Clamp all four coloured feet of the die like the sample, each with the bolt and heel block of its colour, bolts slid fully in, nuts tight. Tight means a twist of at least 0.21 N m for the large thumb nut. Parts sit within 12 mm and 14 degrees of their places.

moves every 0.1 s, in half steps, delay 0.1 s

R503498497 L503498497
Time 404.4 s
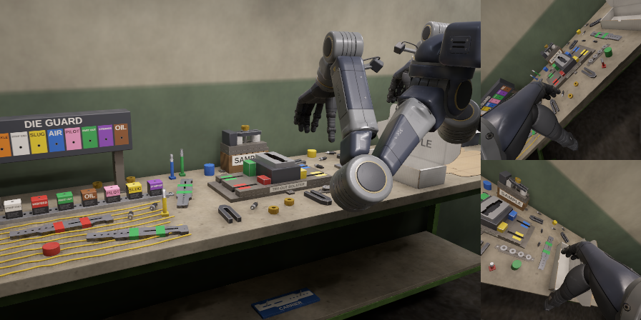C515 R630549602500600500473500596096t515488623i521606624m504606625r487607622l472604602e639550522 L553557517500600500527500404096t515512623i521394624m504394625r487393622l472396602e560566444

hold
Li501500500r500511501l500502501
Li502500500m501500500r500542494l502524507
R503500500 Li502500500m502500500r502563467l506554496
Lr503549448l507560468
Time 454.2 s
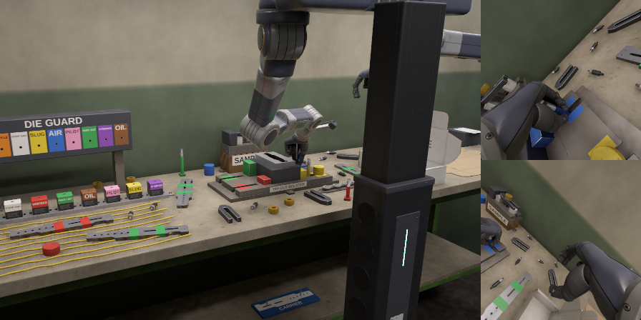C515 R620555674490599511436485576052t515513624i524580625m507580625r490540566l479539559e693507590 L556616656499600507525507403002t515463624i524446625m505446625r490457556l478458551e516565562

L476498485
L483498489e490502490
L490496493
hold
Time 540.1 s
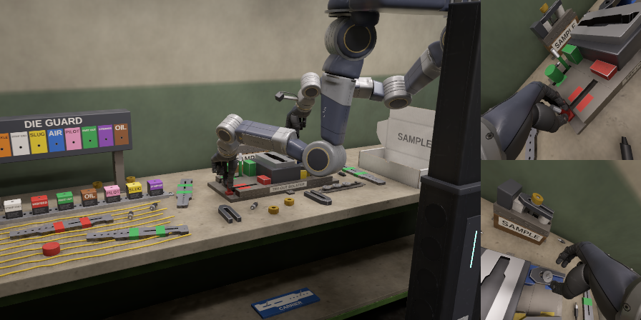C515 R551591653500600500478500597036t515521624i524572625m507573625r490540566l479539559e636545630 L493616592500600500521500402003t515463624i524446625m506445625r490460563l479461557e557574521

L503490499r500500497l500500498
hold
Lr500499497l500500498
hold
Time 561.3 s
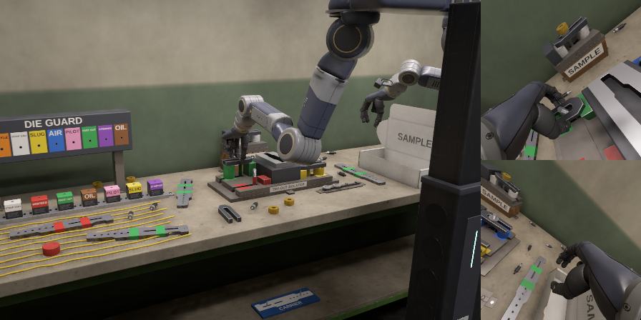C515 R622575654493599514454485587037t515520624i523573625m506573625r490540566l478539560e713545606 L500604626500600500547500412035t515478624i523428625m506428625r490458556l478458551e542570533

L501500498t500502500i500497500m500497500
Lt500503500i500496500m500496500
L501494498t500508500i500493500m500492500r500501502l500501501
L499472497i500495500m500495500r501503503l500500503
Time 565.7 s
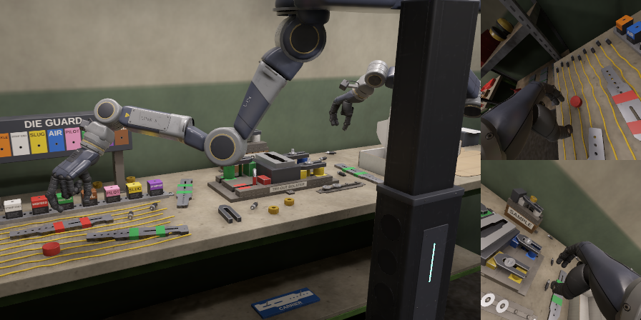C515 R588575635493599514454485588037t515520624i523573625m506573625r490540566l478539560e682545589 L397599501500600500573499568052t515487624i523420625m506420626r490460566l479461560e495563504

B500533500
B500522500
B500510500
hold
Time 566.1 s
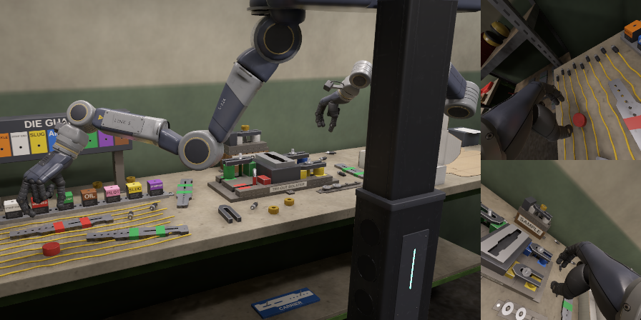C515 R576575629494599514454485588037t515520624i523573625m506573625r490540566l478539560e669545581 L385599495501600500573499568052t515487624i523420625m506420626r490460566l479461560e482563497

hold
hold
hold
hold
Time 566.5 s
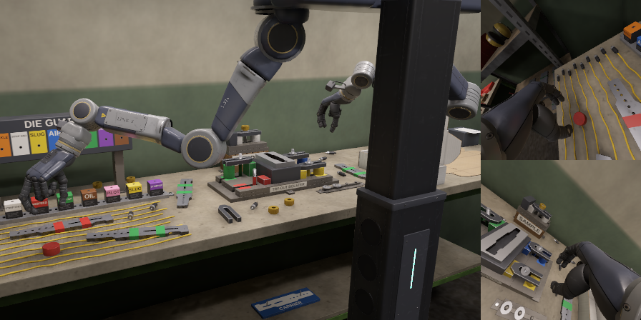C515 R578575630493599513454485588037t515520624i523573625m506573625r490540566l478539560e668545581 L387598496500600500573500568052t515487624i523420625m506420626r490460566l479461560e482563497

hold
hold
hold
hold
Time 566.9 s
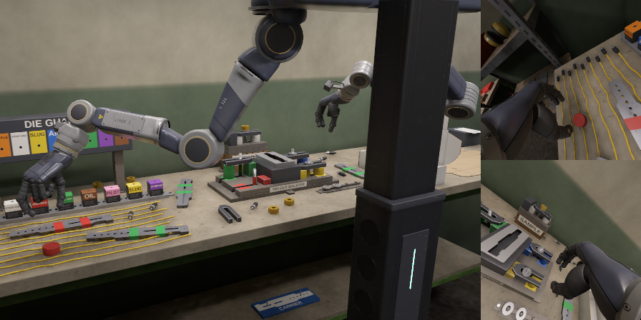C515 R576575629493599513454485588037t515520624i523573625m506573625r490540566l478539560e668545582 L386599495500600500573500568052t515487624i523420625m506420626r490460566l479461560e481563497

R489516478498502499500t500498500i500502500m500502500 L506514497
R471532456496506498500 L507536495
R458546438496510498500 L505554494
R451554429495510497500 L502558496499500502500
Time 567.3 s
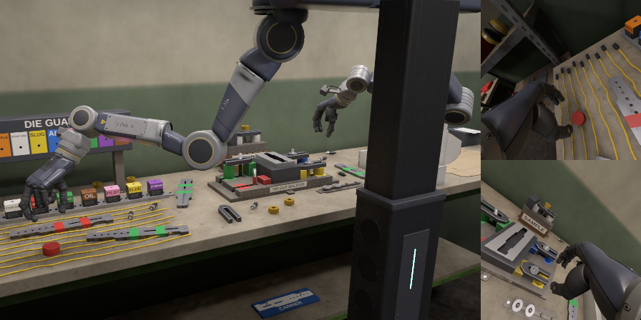C515 R574578625494599512456486589040t514519624i523574625m506574626r490540566l478539560e665549581 L387602495500600500573500568052t515487624i523420625m506420626r490460566l479461560e483563497

R448558426495510497500 L501550498
R449560424495510497500 L502534501
R449560424494512499500 L503516499
R449558424492512498500
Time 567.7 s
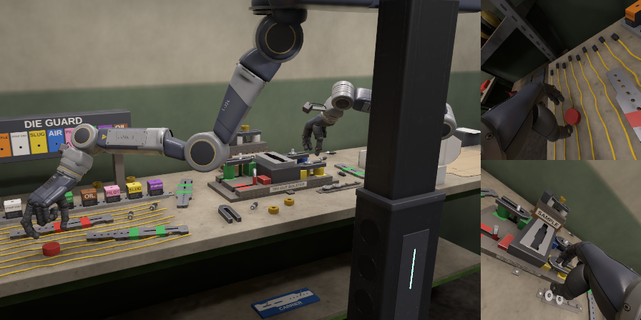C515 R561592607497600508464491593041t514519624i523575625m506574626r490540566l478539560e652560579 L387614495500600500573500568052t515487624i523420625m506420626r490460566l479461560e484564497

R449558424493510496500
R450558427495510497500
R450558427494510499500
R452556428494510499500
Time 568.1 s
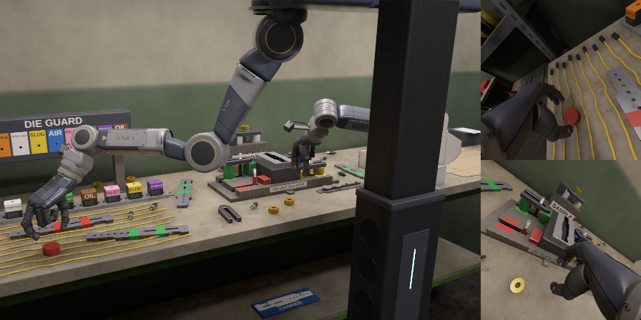C515 R550605591499600504472496596041t514519624i523575625m506574626r490540566l478539560e637570571 L387614494500600500573500568052t515487624i523420625m506420626r490460566l479461560e484565497

R462546439496508500500
R473532457496506500500
R487516477497504501500
hold
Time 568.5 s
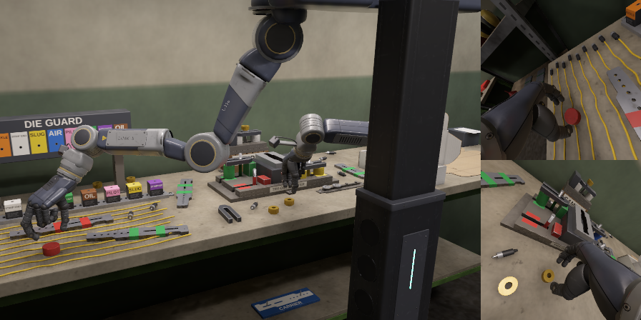C515 R542614579500600500477500597041t514519624i523575625m506574626r490540566l478539560e627574560 L386614494500600500573500568052t515487624i523420625m506420626r490460566l479461560e484565497

R503500499
hold
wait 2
R504500502
R505500503
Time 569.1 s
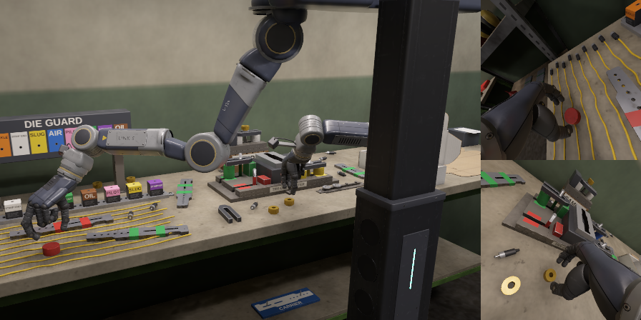C515 R541615579500600500477500597041t514519624i523575625m506574626r490540566l478539560e626574559 L387614495500600500573500568052t515487624i523420625m506420626r490460566l479461560e484565497

hold
hold
hold
R502522496
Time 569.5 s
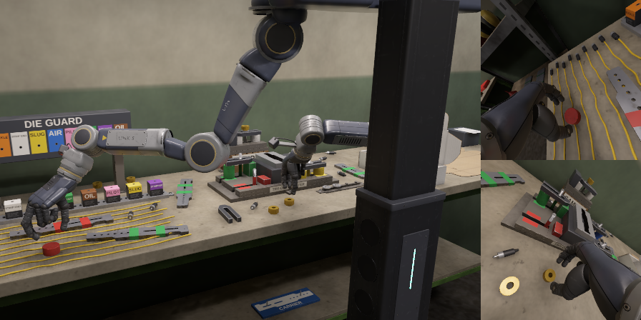C515 R542615579500600500477500597041t514519624i523575625m506574626r490540566l478539560e626574560 L387614495500600500573500568052t515487624i523420625m506420626r490460566l479461560e484565497

R500544496
R501550498
R503540499
R503524499
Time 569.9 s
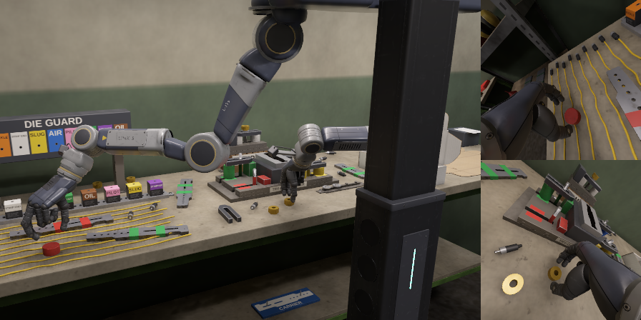C515 R541622579500600500477500597041t514519624i523575625m506574626r490540566l478539560e627574561 L387614495500600500573500568052t515487624i523420625m506420626r490460566l479461560e484565497

hold
hold
hold
R503498499t501506500i500495500m500494500
hold
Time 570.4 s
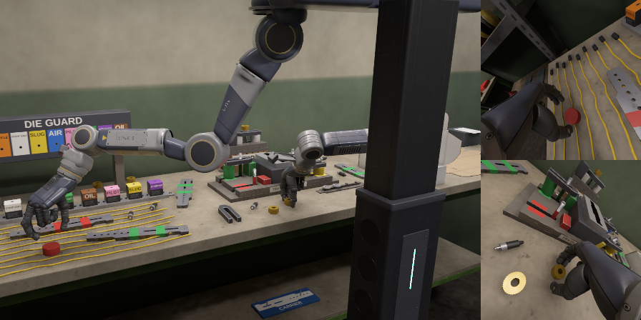C515 R541625579500600500477500597041t514519624i523575625m506574626r490540566l478539560e627574561 L387614495500600500573500568052t515487624i523420625m506420626r490460566l479461560e484565497

Rt500505500i500495500m500494500
R503498499500502500500t500504500i500495500m500494500
Rt500504500i500495500m500494500
R503500499500500500500t500504500i500495500m500494500
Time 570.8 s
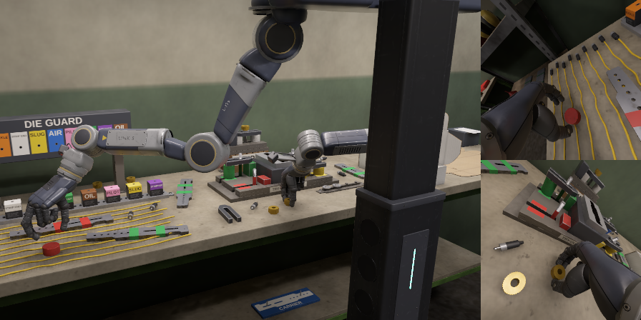C515 R542625579500600500478500598028t515525624i523568626m506567626r490540566l478539560e627574561 L387614495500600500573500568052t515487624i523420625m506420626r490460566l479461560e484565497

R503500499500498500500t500501500i500499500m500498499
Rt501510498i500496499m500495498r500500499l501500499
Rt501518495i499493498m499492496r500500497l501500497
R503498499t502523493i499490497m499489496
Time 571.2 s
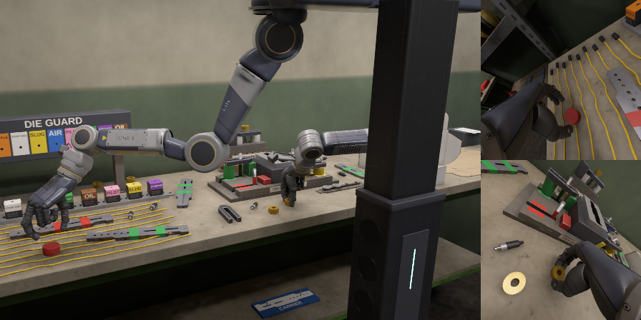C515 R542625579500600500477500597025t515525625i524566626m506565626r490540566l479539560e627574561 L387614495500600500573500568052t515487624i523420625m506420626r490460566l479461560e484565497

R503484499m499490495r500500497l501500497
R503464499t502522493i498488496m500489495r500500497l501501497
R503438499
R504418505m500490496r500500497l500500498 L503498499
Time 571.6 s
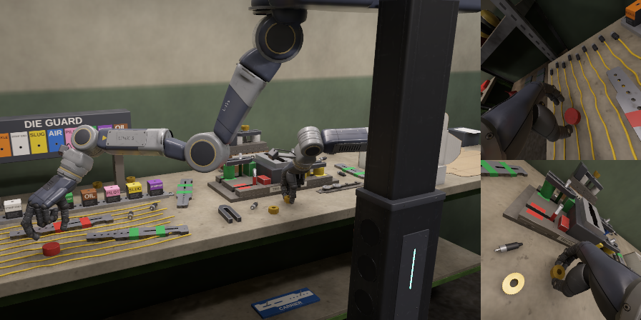C515 R542622579500600500477500597022t515527624i524565625m506564625r490540562l479539556e627574561 L387614495500600500573500568052t515487624i523420625m506420626r490460566l479461560e484565497

R516418531500496500500l500500498
R529430560500490500500r500501497l500500498
R540448584500488500500e538488535
R545464596500486500500r500501498l500501499e547484536
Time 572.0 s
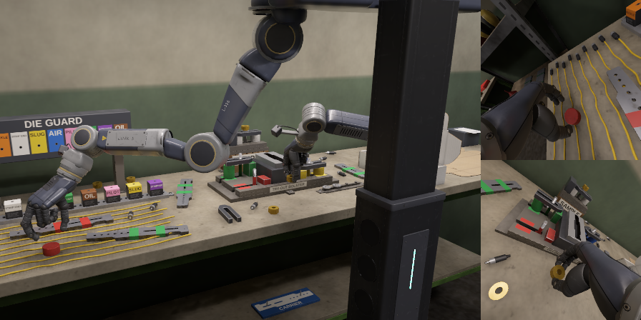C515 R544605585500600500474500597022t515527624i524565625m506563625r490540559l479540553e628574562 L386614494500600500573500568052t515487624i523420625m506420626r490460566l479461560e484565497

R546470598500486500500e548482534
R545470596502486501500e544480532 L503498499
R545470596502486501500r500501499l500501499
R545470596502486501500
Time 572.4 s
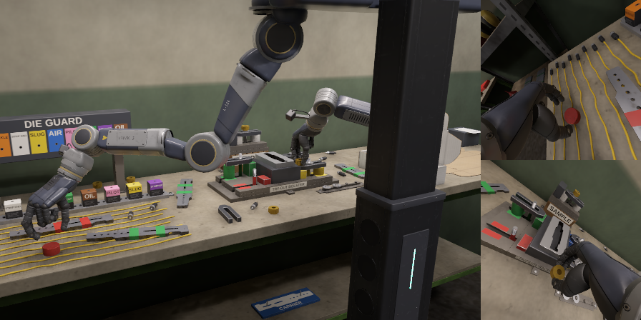C515 R553598607500600500464500593022t515527624i524565625m506563625r490541557l479541552e638570570 L387614495500600500573500568052t515487624i523420625m506420626r490460566l479461560e484565497

R545476596500486500500
R542486589500486500500m500490497r499501499
R526512554
R511536517
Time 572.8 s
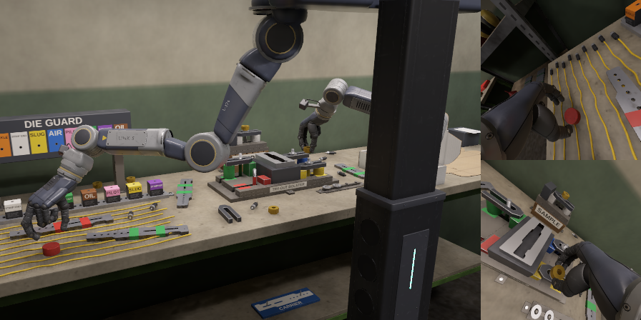C515 R562593627500600500454500589022t515527624i524565625m506564625r490542556l478541551e645564577 L387614495500600500573500568052t515487624i523420625m506420626r490460566l479461560e484565497

R503530499
R502510496502500501500
hold
hold
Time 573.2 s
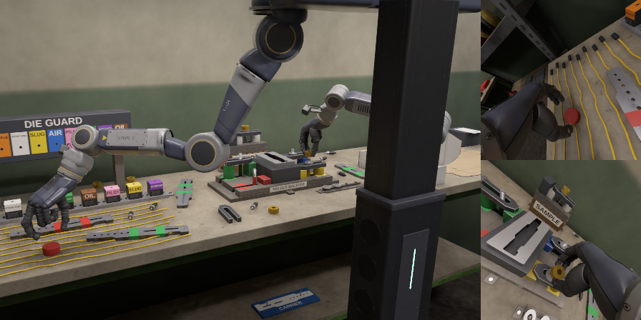C515 R563598630500600500453500588022t515527624i524565625m506564626r490543556l478541551e647565575 L387614495500600500573500568052t515487624i523420625m506420626r490460566l479461560e484565497

R502504501
R504506502
R504504502
R503502499
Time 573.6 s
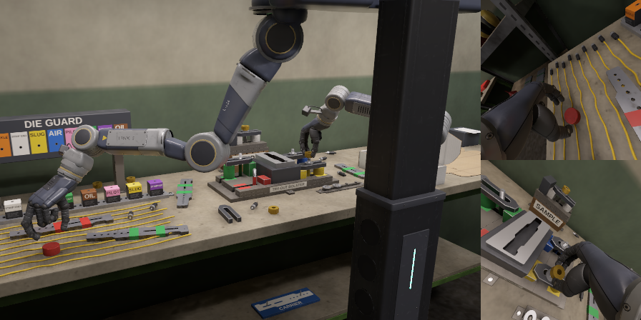C515 R563599630500600500453500588022t515527624i524565625m506564626r490543556l478541551e647565575 L387614495500600500573500568052t515487624i523420625m506420626r490460566l479461560e484565497

R501502498
R501504498
R503506499
R503506499
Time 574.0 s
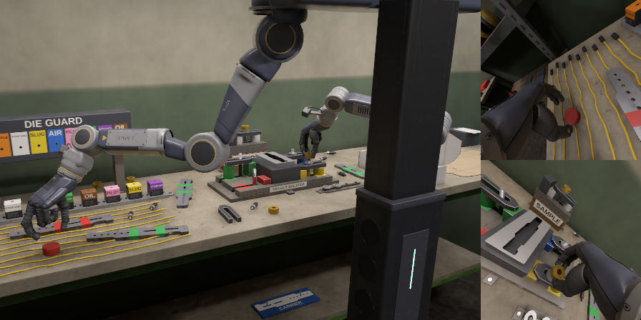C515 R563600630500600500453500588022t515527624i524565625m506564626r490543556l478541551e647565575 L387614495500600500573500568052t515487624i523420625m506420626r490460566l479461560e484565497

hold
hold
hold
R503506499
R503514499500508500500
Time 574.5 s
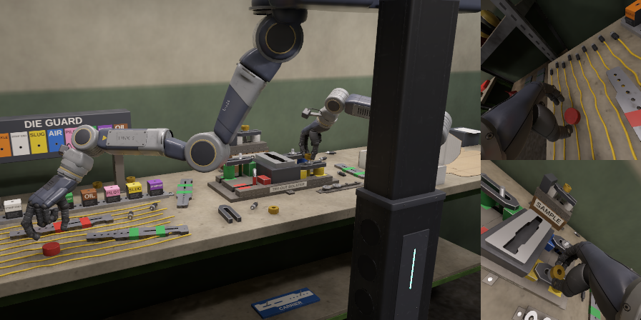C515 R563601630500600500453500588022t515527624i524565625m506564626r490543556l478541551e647565574 L387614495500600500573500568052t515487624i523420625m506420626r490460566l479461560e484565497

R503510499500544500500
R504504497500584500500e415540469
R503504495498596499500e415526499
R505504496498590499500e431508534
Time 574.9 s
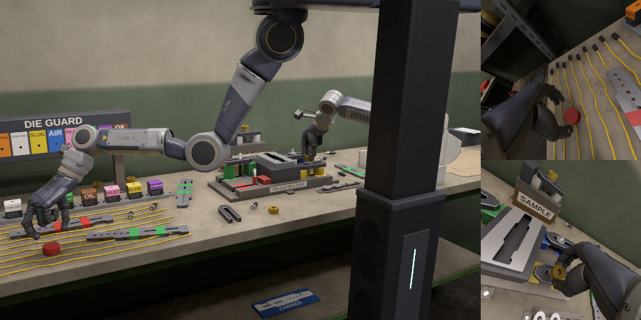C515 R564603630500600500483500599022t514527624i524565625m506564626r490543556l478541551e637570570 L387614495500600500573500568052t515487624i523420625m506420626r490460566l479461560e484565497

R504506497500590500500
R504504497500596500500e428486564
R503504495500586500500
R503504495498550499500
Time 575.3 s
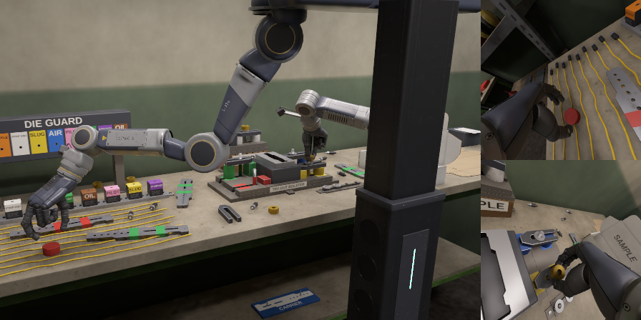C515 R564603630499600500549500587022t514527624i524565625m506564626r490543556l478541551e623570579 L387614495500600500573500568052t515487624i523420625m506420626r490460566l479461560e484565497

R503502495498518499500
hold
hold
R504504497t502514496i499492498m500493497 L504522497
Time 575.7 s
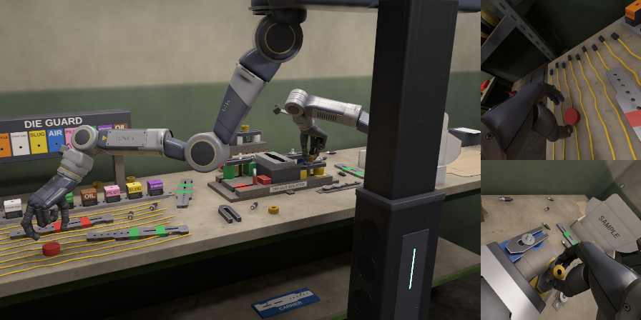C515 R564603630500600501568499574022t514527624i524565625m506564626r490543556l478541551e617568583 L387614495500600500573500568052t515487624i523420625m506420626r490460566l479461560e484565497

Rt500503499i500498499m500498499 L503544499
Rt500499500i500501500m500501500 L504550500
R501500498t500498500i500503500m500503500 L503540499
R502474496t500497500i500504500m500504500 L503522499
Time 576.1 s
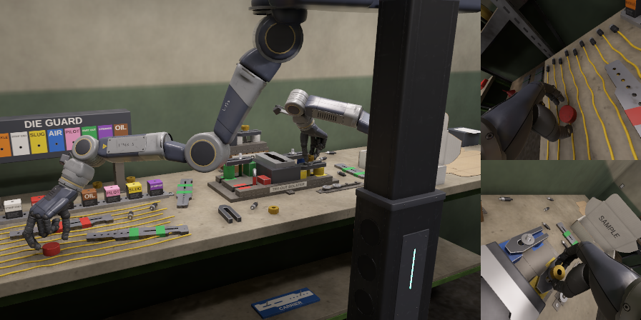C515 R564603630500600501568499574025t514526624i524566625m506564626r490543556l478541551e617568583 L387622495500600500573500568052t515487624i523420625m506420626r490460566l479461560e484565498

R505450496500496500500t500495500i500505500m500507500r500500501l500500501e489500499 L503504499
R518454491500482500500t500494500i500507500m500509500r500500503l500500503e508512472
R533474484500464500500i500505500m500506500r500499503l500499503
R542496479500456500500t501498500r500498506l501498505
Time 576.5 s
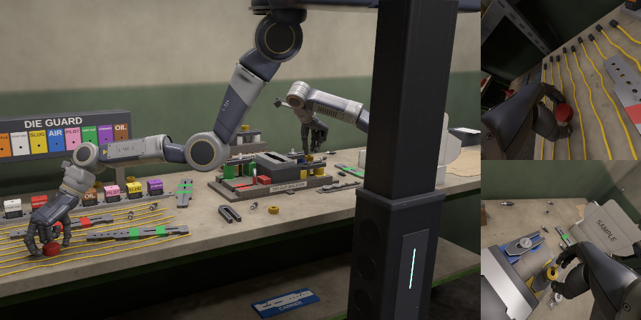C515 R565596629500600500563500578036t514521624i524572625m506572626r490542557l478541552e617569581 L387625495500600500573500568052t515487624i523420625m506420626r490460566l479461560e484565498

R543512477500454500500r500498505l501498504
R538516479500456500500r500500504l500500503
R529510483502462501500r500500502l500500502
R527508487502466501500r500500502e428494348
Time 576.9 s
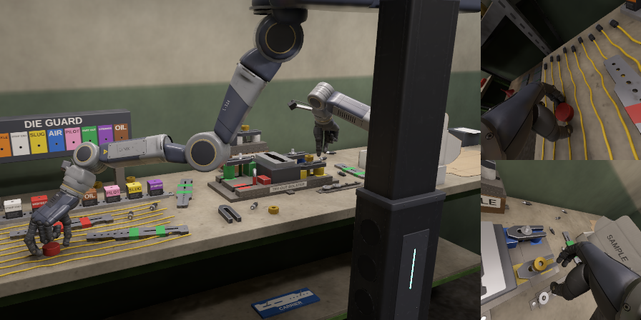C515 R572596625500600500538500593041t515519624i524575625m506575626r490540563l478539557e623575556 L387625494500600500573500568052t515487624i523420625m506420626r490460566l479461560e484565498

R531512484500464500500l501500501
R541520478501456498500l501500501
R549530476501450498500r500500501
R548550477501450498500
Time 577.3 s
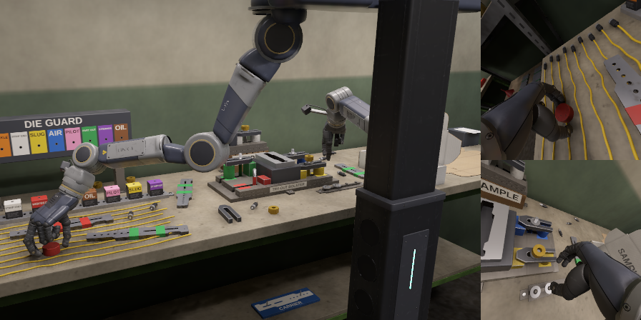C515 R579599621499600499506501600041t515519624i524575625m506575626r490541565l479539559e609571527 L387625494500600500573500568052t515487624i523420625m506420626r490460566l479461560e484565498

R539564482502460501500
R523564490502478501500
R511552497
R504528500
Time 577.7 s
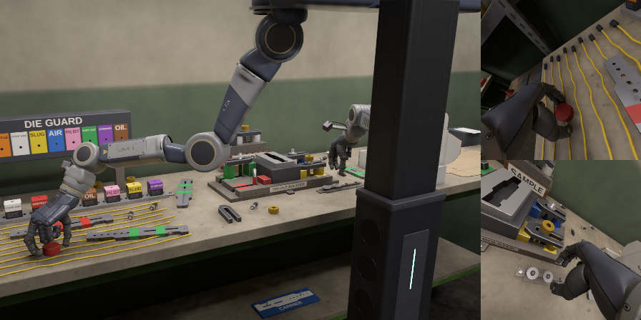C515 R587611618499600500478500598041t515519624i524575625m506575626r490541566l479539559e607567516 L387625494500600500573500568052t515487624i523420625m506420626r490460566l479461560e484565498

R503508499
hold
hold
hold
hold
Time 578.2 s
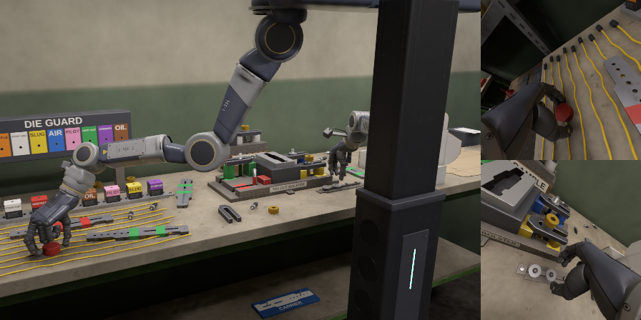C515 R587615618500600500478500597041t515519624i524575625m506575626r490541566l479539559e607567516 L387625494500600500573500568052t515487624i523420625m506420626r490460566l479461560e484565498

L504498502
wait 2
Lt500498500i500502500m500502500
L503498499500498500500t500495500i500505500m500505500
Lt500495500m500505500
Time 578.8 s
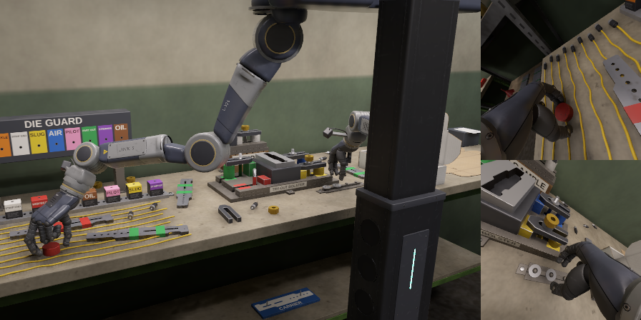C515 R587615618500600500478500597041t515519624i524575625m506575626r490541566l479539559e607567516 L387625495500600500573500568051t515487624i523420625m506420626r490460566l479461560e484565498

L503498499500500500500t500495500i500505500m500505500
Lt500496500i500505500m500505500
Lt500496500i500505500m500505500
Lt500496500i500505500m500506500
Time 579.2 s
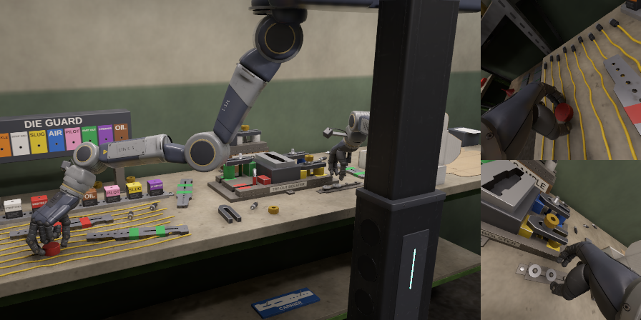C515 R587615618500600500478500597041t515519624i524575625m506575626r490541566l479539559e607567516 L387625495500600500573500569039t515481624i523426625m506427626r490460566l479461560e484565498

Lt500499500i500502500m500503500
Lt500493498i500503499m500503498r500500499l500500499
Lt501484496i500506498m500506497r500500497l500500497
Lt502478494i499509497m500509496l501500497
L501494498t502479495i499509498r500500497
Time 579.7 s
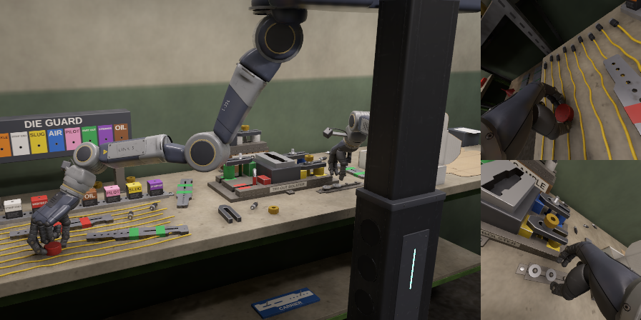C515 R587615618500600500478500597041t515519624i524575625m506575626r490541566l479539559e607567516 L387625495500600500573500569033t515478624i524430625m506430625r490460565l478461558e484565498

L501480498i499510498m500510497r500500497l501499498
L503462499l501500498
L512444506500502500500r500500497l500500498
L525432517500504500500l500500498
